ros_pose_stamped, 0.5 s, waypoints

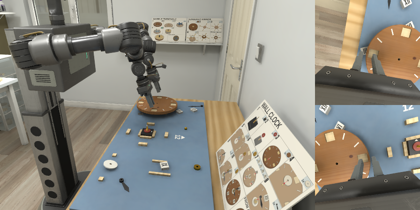R 480 75 97, 34 -1 -94, -2 -100 0, 26. L 487 317 96, 35 -1 -94, -3 -100 0, 26. Camera 655 -991 566, -12 91 -40, 99 13 0
right_pose: {position: {x: 0.4803, y: 0.0748, z: 0.0967}, orientation: {x: 0.985, y: -0.010, z: 0.174, w: 0.003}}
right_gripper: {position: 0.0255}
left_pose: {position: {x: 0.4873, y: 0.3170, z: 0.0961}, orientation: {x: 0.984, y: -0.014, z: 0.176, w: 0.003}}
left_gripper: {position: 0.0262}

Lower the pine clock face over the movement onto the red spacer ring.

right_pose: {position: {x: 0.4925, y: 0.0721, z: 0.0627}, orientation: {x: 0.985, y: -0.010, z: 0.174, w: 0.003}}
left_pose: {position: {x: 0.4981, y: 0.3150, z: 0.0632}, orientation: {x: 0.984, y: -0.010, z: 0.175, w: 0.003}}
